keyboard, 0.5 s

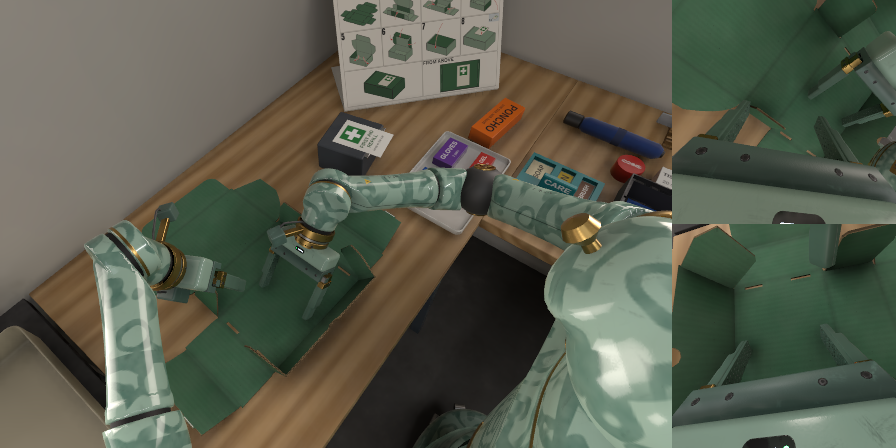R -108 706 328, -40 75 -52, -79 0 61, 96. L -227 645 329, 26 92 29, 95 -19 -25, 91. Base. Camera 724, -2 82 57, 100 2 0

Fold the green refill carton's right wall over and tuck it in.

L> a23 r21 s17 k5 e16 j10 z17
